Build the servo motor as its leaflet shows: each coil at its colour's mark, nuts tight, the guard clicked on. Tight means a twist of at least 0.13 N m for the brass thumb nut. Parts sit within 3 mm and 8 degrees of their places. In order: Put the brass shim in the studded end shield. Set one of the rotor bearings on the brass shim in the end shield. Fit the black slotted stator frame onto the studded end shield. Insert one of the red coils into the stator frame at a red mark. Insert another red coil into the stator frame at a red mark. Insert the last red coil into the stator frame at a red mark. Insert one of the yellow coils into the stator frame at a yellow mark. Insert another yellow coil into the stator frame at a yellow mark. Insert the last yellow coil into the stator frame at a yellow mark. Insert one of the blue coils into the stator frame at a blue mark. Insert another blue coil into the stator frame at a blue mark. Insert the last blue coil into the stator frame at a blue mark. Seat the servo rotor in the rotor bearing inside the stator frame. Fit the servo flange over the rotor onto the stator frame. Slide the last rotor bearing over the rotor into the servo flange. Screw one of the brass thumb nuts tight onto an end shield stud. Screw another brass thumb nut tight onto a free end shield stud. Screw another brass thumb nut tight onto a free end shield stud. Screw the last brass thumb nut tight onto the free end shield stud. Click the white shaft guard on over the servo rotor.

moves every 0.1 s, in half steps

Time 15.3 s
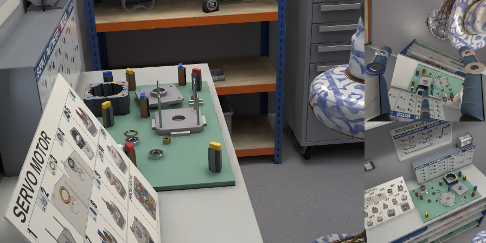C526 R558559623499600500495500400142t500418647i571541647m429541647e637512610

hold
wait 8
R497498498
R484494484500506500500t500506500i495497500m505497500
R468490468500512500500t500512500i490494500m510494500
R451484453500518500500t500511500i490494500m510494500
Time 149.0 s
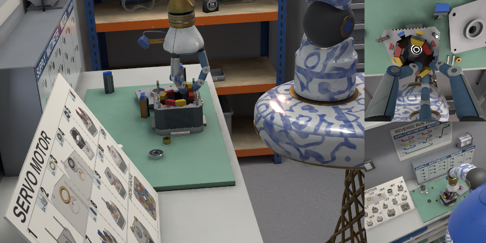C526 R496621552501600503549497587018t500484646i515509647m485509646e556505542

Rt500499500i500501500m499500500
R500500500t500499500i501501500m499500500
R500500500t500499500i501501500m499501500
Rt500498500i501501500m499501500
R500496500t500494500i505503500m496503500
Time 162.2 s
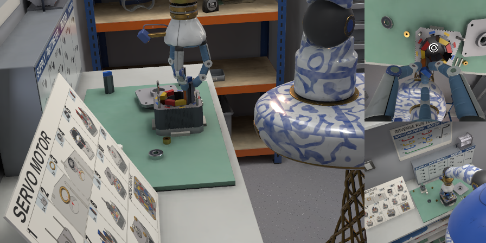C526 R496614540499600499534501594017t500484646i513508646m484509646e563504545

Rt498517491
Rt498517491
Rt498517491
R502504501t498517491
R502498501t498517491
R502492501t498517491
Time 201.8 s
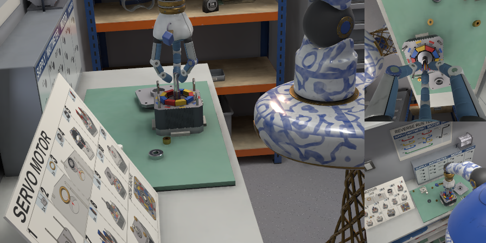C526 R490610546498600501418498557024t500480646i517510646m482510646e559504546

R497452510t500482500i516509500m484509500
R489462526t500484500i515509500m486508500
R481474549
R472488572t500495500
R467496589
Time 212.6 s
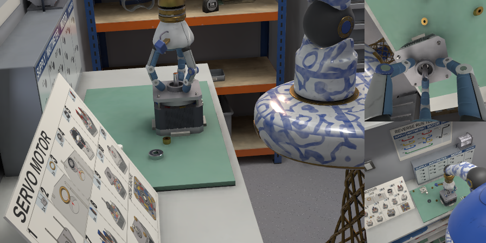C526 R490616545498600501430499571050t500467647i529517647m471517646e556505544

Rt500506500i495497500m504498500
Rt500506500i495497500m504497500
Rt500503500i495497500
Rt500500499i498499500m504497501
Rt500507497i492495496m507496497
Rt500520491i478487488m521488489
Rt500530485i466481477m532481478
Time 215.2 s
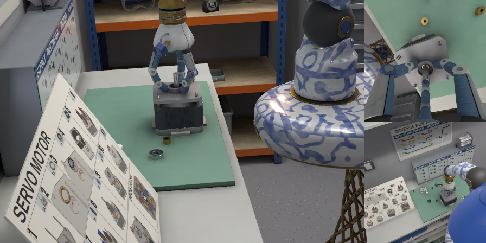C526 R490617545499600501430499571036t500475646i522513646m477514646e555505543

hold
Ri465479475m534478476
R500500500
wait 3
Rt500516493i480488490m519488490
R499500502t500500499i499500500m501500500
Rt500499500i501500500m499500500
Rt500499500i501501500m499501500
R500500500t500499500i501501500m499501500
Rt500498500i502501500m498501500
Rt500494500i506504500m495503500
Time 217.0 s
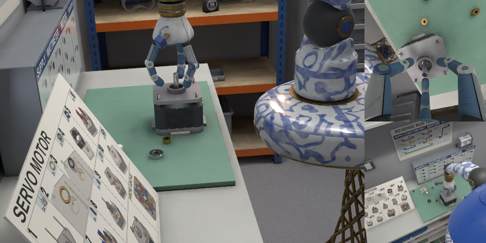C526 R490613546498600500430498571054t500465646i530518647m470518646e558505545

R500482500
R500494500
hold
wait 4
R500502500
hold
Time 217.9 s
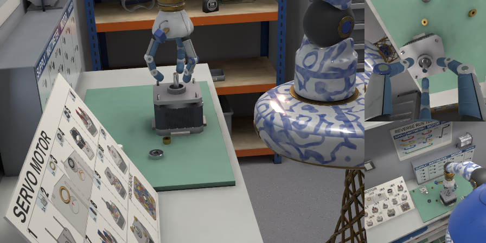C526 R490610546498600501430499571054t500465646i530518647m470518646e559504546

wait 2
Rt500498501i502501501m498501501
Rt500486504i512507504m488506504
Rt500470504i526515504m474515504
Rt500462501i534519500m465520500
Rt500468497i530517496m470517496
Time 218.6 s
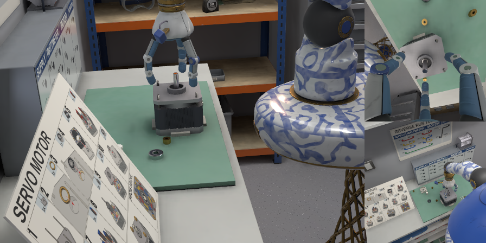C526 R490611546499600501430499571107t500438651i553531651m447530651e559504546

Rt500481496
Rt500491497
Rm497502499
hold
hold
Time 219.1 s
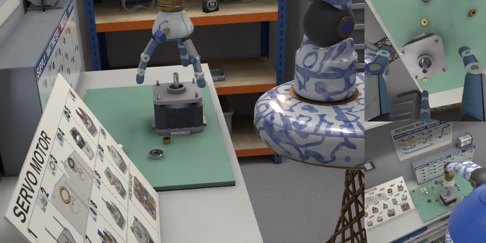C526 R490611546499600501430499571142t500418647i571541647m429541646e559504546

R501492498t500511500i495497500m506497500
R501484498500498500500t500513500i490494500m511494500
R499480495t500512500i490494500m510494500
R496480486500498500500t500508500i491495500m510494500
R492480477500496500500t500506500i490495500m510494500
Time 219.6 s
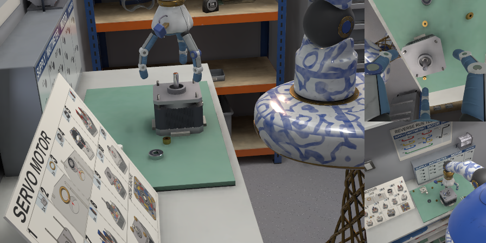C526 R489607544498600501429498570121t500432647i560534647m440534647e561504546

R490482469t500505500i490495500m510494500
R488486461500494500500t500505500i491494500m510494500
R487490455500492500500t500506500i491494500m510494500
R485494454500492500500t500507500i490494500m510494500
R486496457498492499500t500508500i490495500m510494499
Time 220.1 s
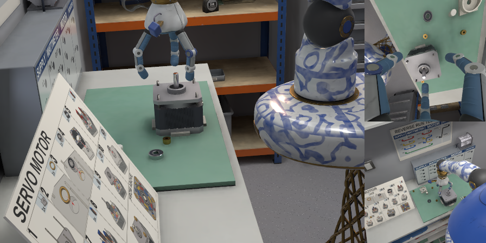C526 R486603534498600501425498566093t500441647i546526647m455526647e559505543

R489498463498494499500t500508500i490494497m510494495
R493498473500496500500t500508500i490494492m510494491
R493498480500496500500t500508500i490494489m511494488
R495500485500496500500t500510497i490495489m504498494
R496500486t500512492i496498494m504498494
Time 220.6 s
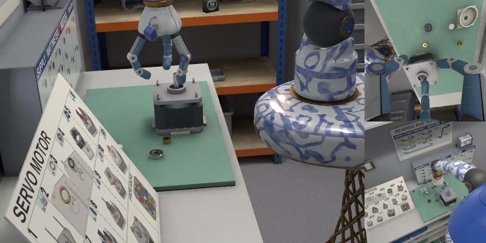C526 R484603527499600501422499563063t500452647i531518638m470517636e556506540

R496500484499496502500t500512489i497498496m502499497
R494502478499494502500t500511490i501500500m500500499
R490506473500494500500t500510497i492495495m507496496
R490510466500494500500t500497503i499500500m501500500
R490516462500492500500t500498500
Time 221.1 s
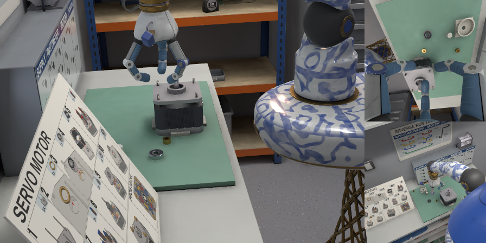C526 R482604520499600501419498559041t500470637i524514631m476514632e554507537

R489524463500490500500t500502496i498499499m503498499
R488532465500490500500t500510494i489493494m511493494
R490538469498490499500t500502497i501501500m499500500
R493544473497488501500
R493548480499488502500
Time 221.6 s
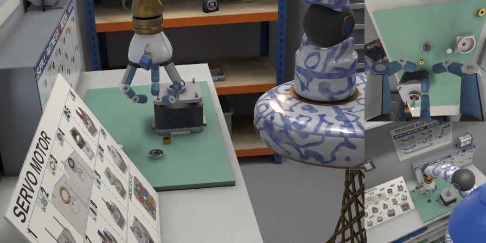C526 R479612511499600501414499552034t500472633i521512630m479512630e547510531

R496552484499490502500
R496554486500492500500
R496554491500492500500i501500500
R497552494499492502500
R499550497499492502500
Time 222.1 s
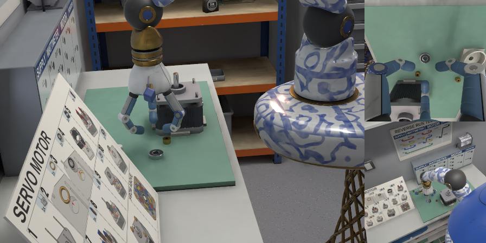C526 R478627507499600501410499544045t500470633i526515632m474515632e540515526

R501544498
R500536500500498500500
R500528500500498500500e491512488
R500520500e494508490
Re498504496
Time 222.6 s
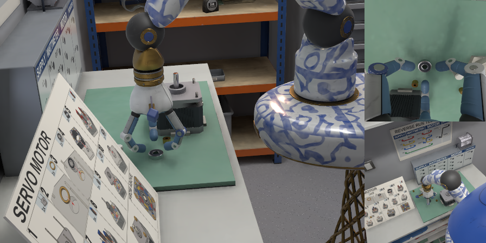C526 R478637507499600501409499540045t500469633i526515632m474515632e536519523

hold
R500500500
R500500500
R500502500t500501500i498499500m502499500
R500510500t500503500i496498500m504498500
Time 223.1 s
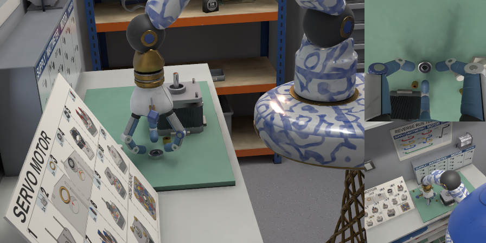C526 R478638507499600501409499540044t500470633i526515632m475514632e535519523

R500522500
R500524500t500506500i496498500m504498500
R502518501t500505500i496497500m504498500
R500508500497500501500t500504500i496497500m504498500
R500502500t500503500i496497500m504498500
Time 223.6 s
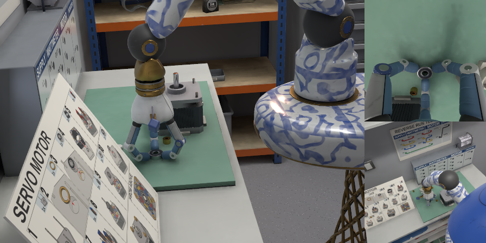C526 R478643507499600500409499541031t500476633i520512632m480512632e533521522

R500500500500500500500t500503500i496498500m500500501
Rt500498500i498499500m499500500
Rt500502498i495498497m505497497
Rt500505496i492495494m510494493
Rt500505497i493496495m509495495
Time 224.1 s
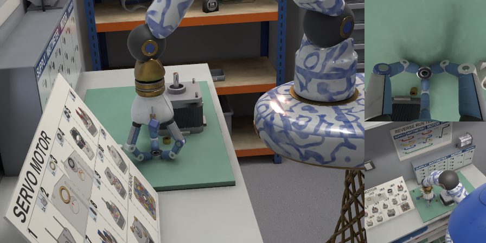C526 R478643507499600500409499541026t500477632i518510631m482510631e533521522

Rt500505498i493496496
Rt500505497i492496496m508496496
hold
hold
R500496500m508495496
